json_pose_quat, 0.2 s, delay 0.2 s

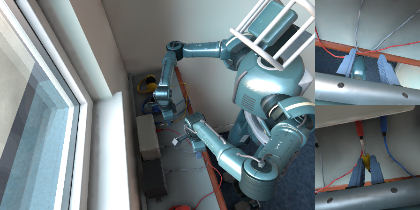R 455 -65 83, 1 0 -100, 6 -100 0, 12. L 367 139 111, 0 0 -100, -1 -100 0, 44. Base. Camera 477 626 986, 1 -67 -74, -97 16 -16
{"right": {"position": [0.455, -0.065, 0.083], "rotation": [0.000, 1.000, 0.030, 0.005], "gripper": 0.012}, "left": {"position": [0.367, 0.139, 0.111], "rotation": [0.002, 1.000, -0.003, -0.002], "gripper": 0.044}, "base": [0.000, 0.000, 0.000]}

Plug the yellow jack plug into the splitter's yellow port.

{"right": {"position": [0.468, -0.056, 0.082], "rotation": [0.001, 1.000, -0.002, 0.005], "gripper": 0.000}}
